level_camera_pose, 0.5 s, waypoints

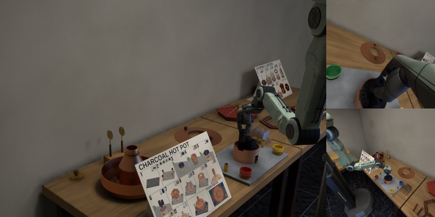R 412 702 1656, 0 100 0, -30 0 95, 16, tips 19 33 149, 20 82 150, 8 54 76, -14 52 68. Base. Camera 872, 1 34 94, 100 -2 0
R603676664500600500470500595016t500500500i500500500m500500500r500500500 B500500500

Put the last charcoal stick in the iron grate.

R603681664499600501470499596000t501508498i501491498m500499500r500499500
